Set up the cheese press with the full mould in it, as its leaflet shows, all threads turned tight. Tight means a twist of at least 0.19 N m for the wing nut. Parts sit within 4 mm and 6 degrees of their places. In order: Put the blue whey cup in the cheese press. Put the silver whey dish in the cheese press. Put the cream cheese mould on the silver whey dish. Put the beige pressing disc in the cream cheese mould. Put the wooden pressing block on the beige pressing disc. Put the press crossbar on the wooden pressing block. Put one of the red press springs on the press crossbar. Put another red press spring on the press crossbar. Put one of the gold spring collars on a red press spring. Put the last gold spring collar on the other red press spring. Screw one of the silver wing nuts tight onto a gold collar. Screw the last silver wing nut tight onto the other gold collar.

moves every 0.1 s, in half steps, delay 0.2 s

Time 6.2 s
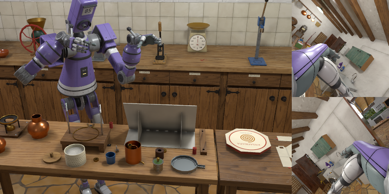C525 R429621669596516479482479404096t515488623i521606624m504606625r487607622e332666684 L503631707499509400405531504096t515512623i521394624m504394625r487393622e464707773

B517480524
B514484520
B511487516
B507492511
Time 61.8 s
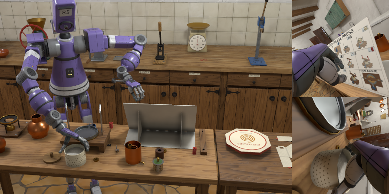C525 R396762638506582443599502513096t515473614i521619615m504622615r488623611e328674699 L483729734530587462447548570017t515469624i521437625m504437625r487436622e487665830

Rt500501501i500496503m500497503r500494504
Rt500500501i500499502m500497503r500494504
Rt500503502i500497502m500496503r500496503
Rt500504502i500501499m500496503r500495503
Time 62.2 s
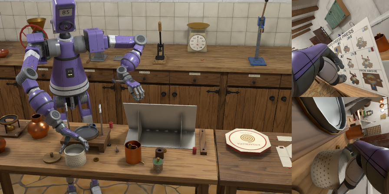C525 R396762639506582443599502513096t515475615i521617617m504619617r488618615e328674699 L483729734531587462447548570017t515469624i521437625m504437625r487436622e487665830

Rt500504502m500496503r500494503
Rt500503502m500495503
Rt500503502m500495503r499500500
Rt500503502m500494503r500501499
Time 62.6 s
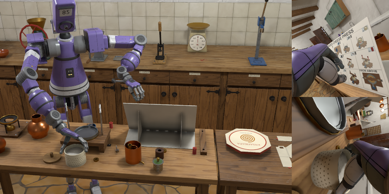C525 R396762639506582443599502513096t515479618i521617617m504615621r488613619e328674699 L483729734530587462447548570017t515469624i521437625m504437625r487436622e487665830

Rt500504502m500500499
Rt500505503m500501499
R500500500t500506502i500498501m500497501
Rt500517504i500491504m500490503r500498501
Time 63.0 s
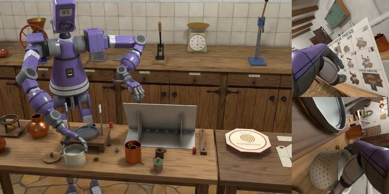C525 R396762638506582443599502513096t515482620i521617617m504612622r488612618e327674699 L483729734530587462447548570017t515469624i521437625m504437625r487436622e487665830

Rt501530504i499485505m500485503r500496501
Rt500532503i499484505m500483502r500496501
Ri500486504m501482502r500495502
hold
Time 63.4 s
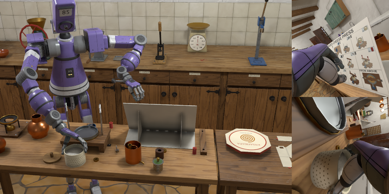C525 R396762639506582443599502513096t516491622i521611619m503611623r487611619e327674699 L483729734530587462447548570017t515469624i521437625m504437625r487436622e487665830

hold
R500498500r501495502
R500496500
R500492500t498528502
R500488500
R500478500
R500466500t496528502i499488503r500494502
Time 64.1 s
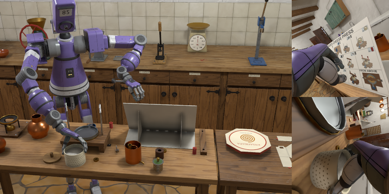C525 R396762639506582443599502513096t517491623i522610620m504610623r488610620e327674699 L483729734530588462447548570017t515469624i521437625m504437625r487436622e487665830

R500456500
R500446500
R501462502
R501482502t494526502i499486504m501480502r500492502
